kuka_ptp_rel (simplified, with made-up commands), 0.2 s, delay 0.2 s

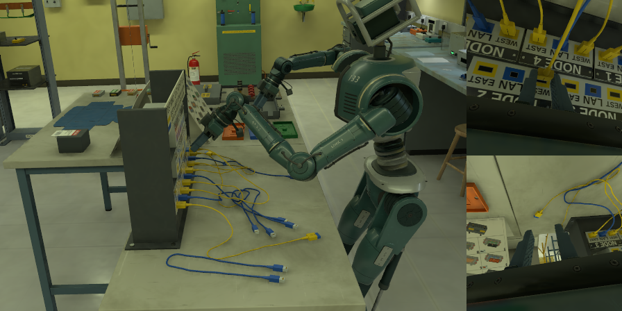R joints 71 97 -71 127 80 -55 20, 421 -370 1055, 57 15 -81, -25 97 0, 35. L joints 52 2 -33 86 5 -91 33, 642 68 1056, 71 0 -71, 0 100 0, 23. Torso joints 443. Base. Camera 495 1583 1615, 1 -93 -37, -100 0 -3

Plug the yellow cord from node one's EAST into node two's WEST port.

R: PTP_REL {A1 -0.02, A2 -0.02, A3 -0.02, A4 -0.06, A5 0.02, A6 0.03, A7 -0.05}
L: PTP_REL {A1 0.62, A2 -0.22, A3 0.18, A4 -1.53, A5 0.13, A6 0.86, A7 -0.30}
L: GRIP(0.3)
